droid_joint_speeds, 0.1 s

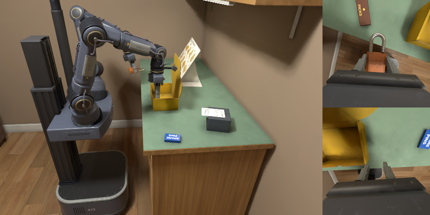R joints -19 21 -4 97 -19 69 23, 442 -156 131, 0 0 -100, 1 -100 0, 40. L joints -8 -10 4 128 -30 57 37, 326 236 132, 23 6 -97, 22 -98 0, 55. Torso joints 426. Base. Camera 330 -1160 626, 12 86 -50, 99 -12 2

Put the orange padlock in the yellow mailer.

[0.29, -0.09, -0.09, -0.11, 0.01, 0.10, -0.42, 0.83, -0.14, 0.49, 0.26, -0.28, -0.04, 0.01, 0.38, 0.59, 0.000, 0.000, 0.000, 0.00]
